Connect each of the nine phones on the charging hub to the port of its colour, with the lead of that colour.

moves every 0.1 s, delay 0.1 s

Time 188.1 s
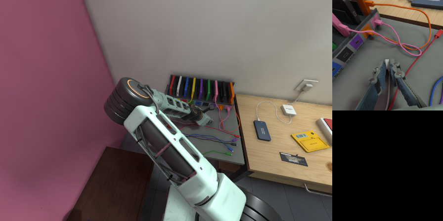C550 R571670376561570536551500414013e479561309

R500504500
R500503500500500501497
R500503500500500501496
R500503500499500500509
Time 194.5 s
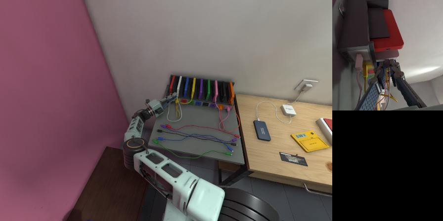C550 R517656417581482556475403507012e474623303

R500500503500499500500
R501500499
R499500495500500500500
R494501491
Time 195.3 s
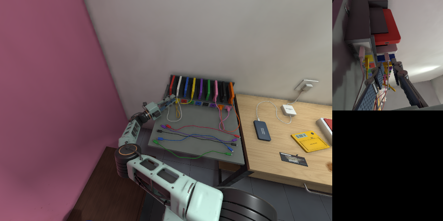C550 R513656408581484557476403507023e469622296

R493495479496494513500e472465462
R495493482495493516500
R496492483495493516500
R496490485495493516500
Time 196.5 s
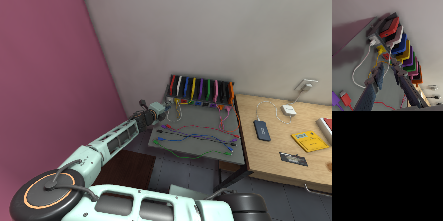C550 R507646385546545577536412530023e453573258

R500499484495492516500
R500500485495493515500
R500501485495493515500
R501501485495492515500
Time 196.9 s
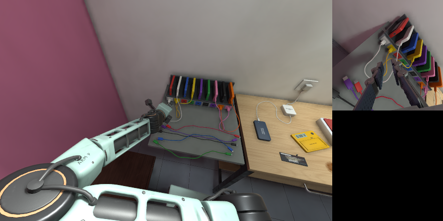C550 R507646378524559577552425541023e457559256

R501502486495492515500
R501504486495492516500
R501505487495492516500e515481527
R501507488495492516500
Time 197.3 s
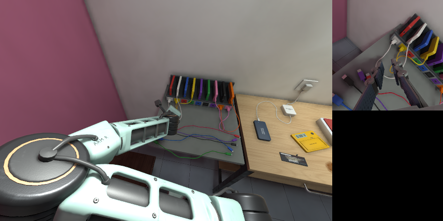C550 R507647371500567574562442553023e463548262

R502509489495492515500
R502511491495492515500
R502512492495492516500
R503513494494491516500
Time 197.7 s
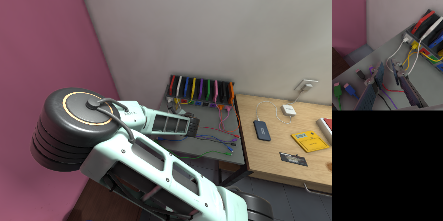C550 R508652366472569567567464565023e473544284

R503515496494491516500e525514557
R503516498495492516500
R503516499495492516500
R504515500495492514500
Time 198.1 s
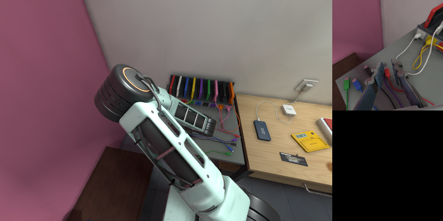C550 R509658365448564557565486575023e485551308

R504514501496493512500
R502513501497495510500
R502512500498496507500
R501507500e506513510
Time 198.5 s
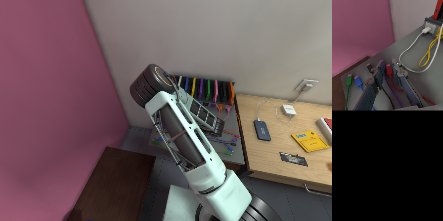C550 R510663365435558550560499580023e493558319

hold
hold
R500501500
R500502500
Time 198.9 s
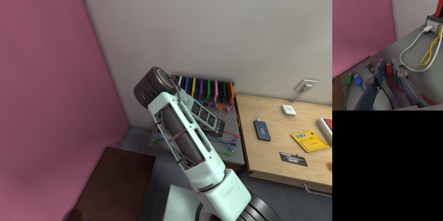C550 R511664365434557549559500581023e495562322

R499506500
R499511501
R500514502499499500500
R501513504
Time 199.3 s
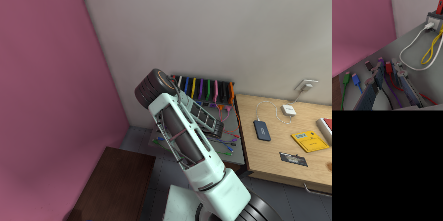C550 R510668365434557548559500581023e495564323

R502511504
R503509504
Re500508502
R502505503
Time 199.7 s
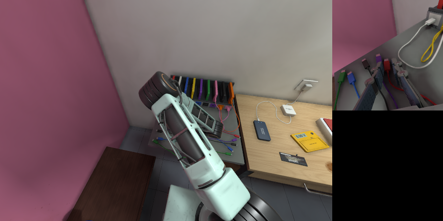C550 R511671367432557547558501582023e497568326

hold
hold
R502502500
R502500498
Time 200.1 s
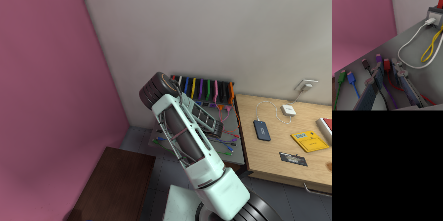C550 R511671367432557547558502582023e497568326

R503500497
R504500497
R503501498
R501502499
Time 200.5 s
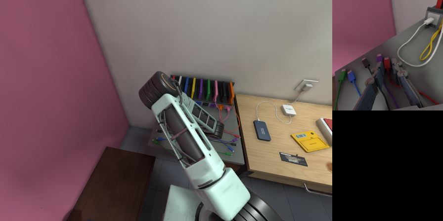C550 R512671365433557548558501581023e497568326

hold
hold
R501502499500500500477
hold
hold
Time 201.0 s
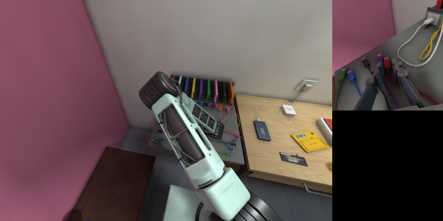C550 R512671365433557548558501581022e497568326

hold
hold
hold
R499500501
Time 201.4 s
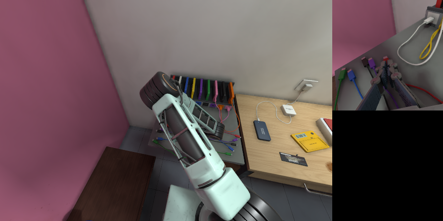C550 R512671365433557548558501581002e497568326

hold
hold
R500499500
R497494502
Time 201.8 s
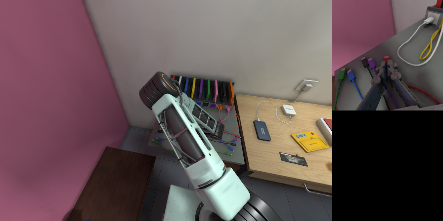C550 R512671365433557548558500581002e497568326

R490485505500501499500e489484487
R483474507499504498500e481470475
R477466509498509498500e477456462
R474460511498512497500e478449450
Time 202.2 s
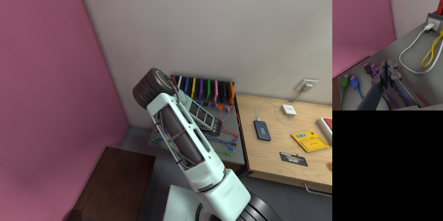C550 R508665367435559549560500580002e493560320

R473459511497513497500e481447441
R472458511497513497500e489448437
R472457511498513496500e497451435
R478457510498513496500e507456440
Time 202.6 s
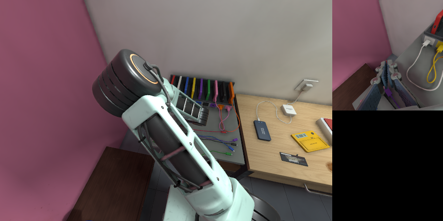C550 R496647372448564557574500567002e485537295

R488458508497514497500e518460448
R508469502497514497500e522468461
R532489492497514496500e516482477
R547504486497515496500e507492489
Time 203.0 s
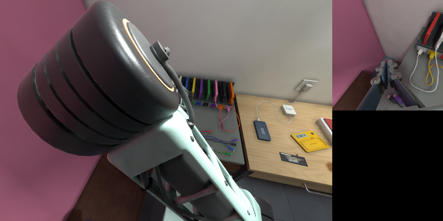C550 R492630375465569563586498550002e492520273

R550511485497515495500e501497494
R549514487498515496500e493505501
R549518490500515498500e482516511
R545523497503514500500e471530525
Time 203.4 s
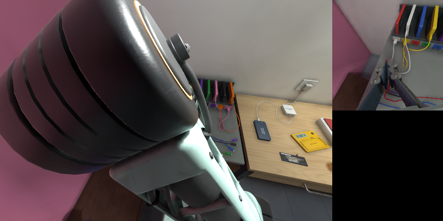C550 R513633369483573567595495530002e492518270

R543529506505514501500e466544539
R537533514506513501500e468554546
R531537519507513501500e473560546
R521539523507513502500e477561537
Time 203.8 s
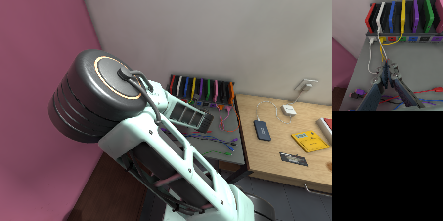C550 R531645371497568573599495509002e479536286

R510542526507513502500e479561525
R498534531507512502500e483548511
R489521540506512502500e486533501
R485509545505510502500
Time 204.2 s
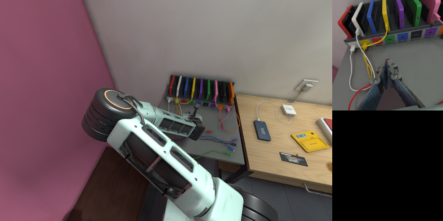C550 R537662382510560580599498489002e471561298

R486504544503506502500
R490501537
R494499528
R496499519
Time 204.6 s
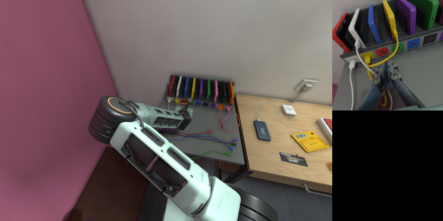C550 R533665402517556581598500479002e471567302

hold
hold
R499499502
hold
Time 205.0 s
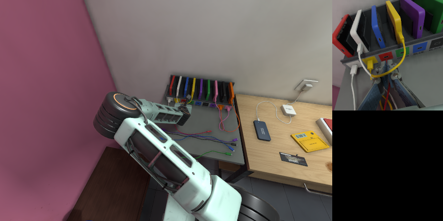C550 R532665405517556581598501479002e472567303

hold
hold
hold
hold
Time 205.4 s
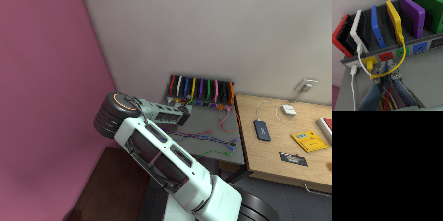C550 R532665405517556581598500479002e472567303

hold
hold
hold
hold
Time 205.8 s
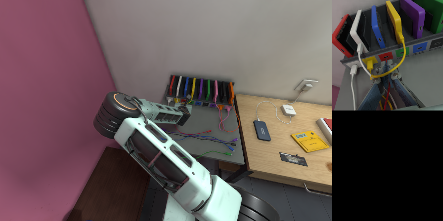C550 R532665405517556581598500479002e472567303

hold
hold
hold
R499500500
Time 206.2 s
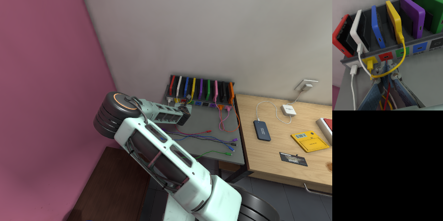C550 R532665405517556581598500479002e472567303

R501500493e494504494
R503501484501500501500e494504493
R505502481502500506500e503496502
R508503483502500512500e514491514
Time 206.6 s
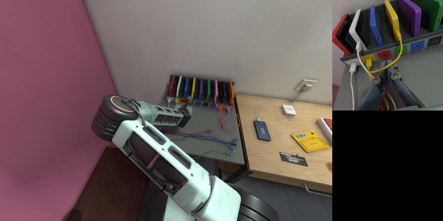C550 R533665401516556581598501479002e471568302

R510504485502500515500e521490521
R511503486502499516500e523493524
R511504487502499516500
R511506488502499515500
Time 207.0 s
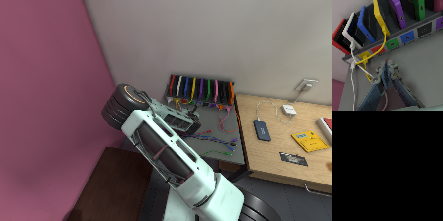C550 R538667394503555584595525480002e481564312

R509507491502500513500
R506507493502500510500
R503504496501500505500
hold
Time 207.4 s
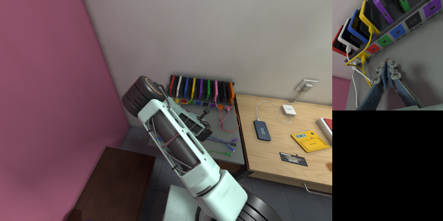C550 R540669390494552585589541481002e487567319

hold
hold
R499499500499500497521
R498499500498500493500
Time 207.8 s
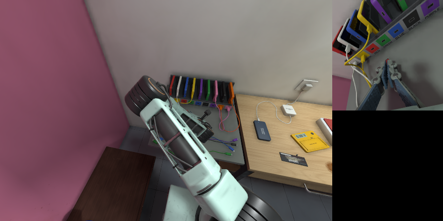C550 R541670389494552585589542481002e487566319

R496498499498500489500e481499483
R495498499498500487500e476501478
R495499499497500485500e476501476
R496499500496500485500e476501475
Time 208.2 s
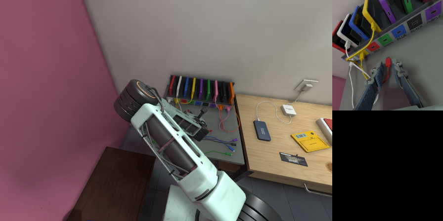C550 R539669389503555583595525480023e479566310

R495498500497500486500e479503477
R495499499498500488500e481505479
R497499500498501491500
R498500500499501493500
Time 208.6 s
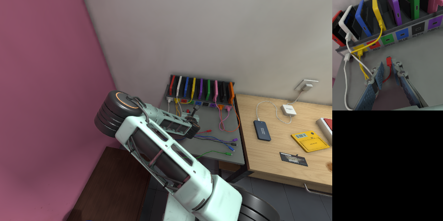C550 R537668389514558581598505480023e471567301

R499500500500500496500
hold
hold
hold
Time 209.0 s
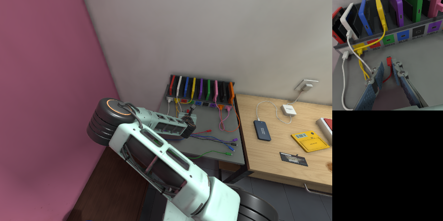C550 R537668389517557580598500480023e469568300

hold
hold
hold
hold
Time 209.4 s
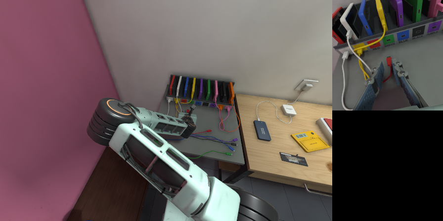C550 R537668389517557580598500480023e469568300

hold
hold
hold
hold
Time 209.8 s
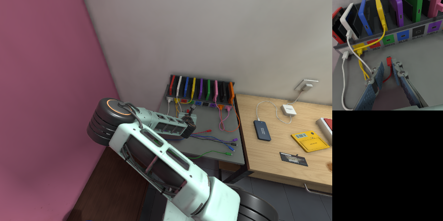C550 R537668389517557580598500480023e469568300

hold
hold
hold
hold
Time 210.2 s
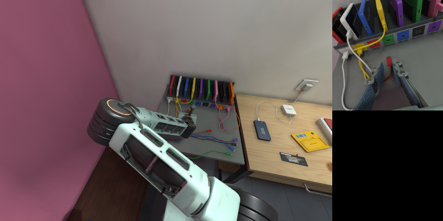C550 R537668389517557580598500480023e469568300

hold
R502502504495500501500
R505504507490500502500
R505504510488500502500
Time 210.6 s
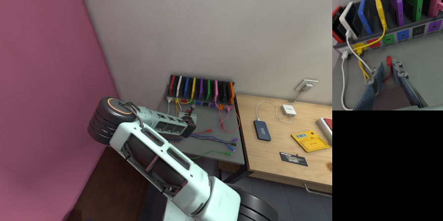C550 R537668390516559579598500479023e471566301

R503504510488499502500
R502503508490499502500
R503502506493500502500
R501500504
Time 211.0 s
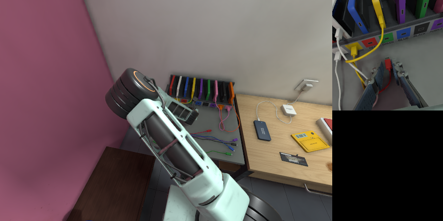C550 R539670394514572568598500480023e484553309

hold
hold
hold
R500500500500500500477
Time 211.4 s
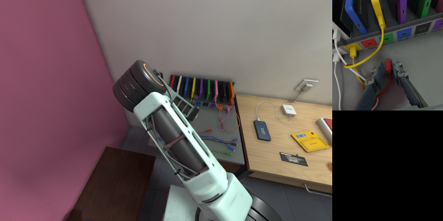C550 R539670395513574566598500480023e487551311

hold
hold
hold
hold
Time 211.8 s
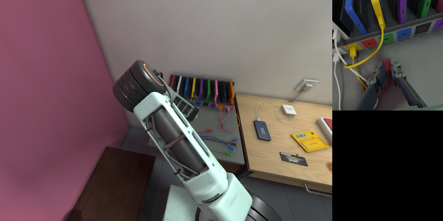C550 R539670395513574566598500480016e487551311

hold
hold
hold
R500497500
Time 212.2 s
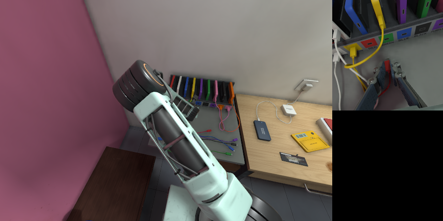C550 R539670395513574566598500480015e487551311

R497490503
R493485506502500500500
R489489508507500499500e477513487
R488495508512500497500e460535483
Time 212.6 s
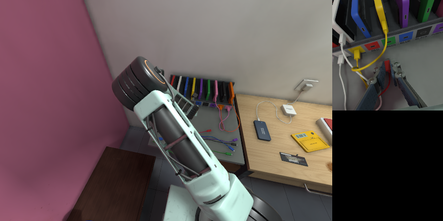C550 R538667396513573567598500480015e488548309

R488498511514501497500
R490499514512501497500
R493500517507500498500
R496500516
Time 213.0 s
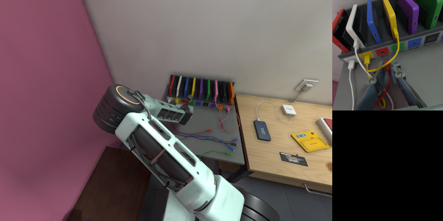C550 R533665402517559579598500479015e473565303

R499500510
R500501503
hold
hold
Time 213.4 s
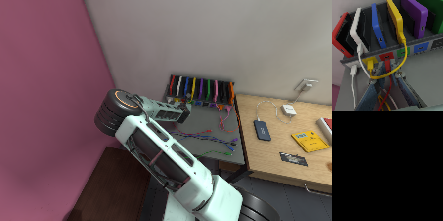C550 R532665406517559579598500479015e473565304

hold
hold
hold
hold
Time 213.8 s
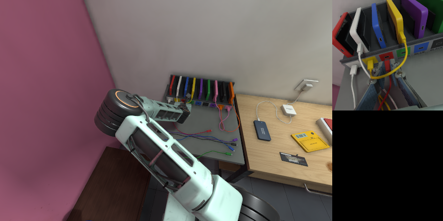C550 R532665406517559579598500480015e473565304

hold
hold
hold
hold
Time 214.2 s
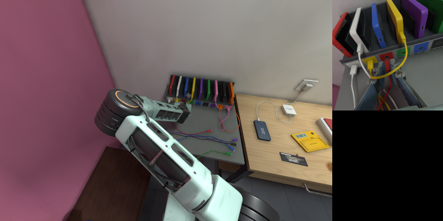C550 R532665406517559579598500479015e473565304

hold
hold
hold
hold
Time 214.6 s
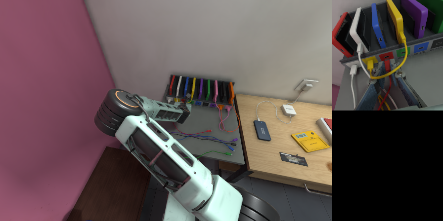C550 R532665406517559579598500479015e473565304

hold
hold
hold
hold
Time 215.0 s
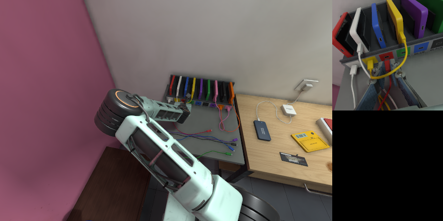C550 R532665406517559579598500479015e473565304

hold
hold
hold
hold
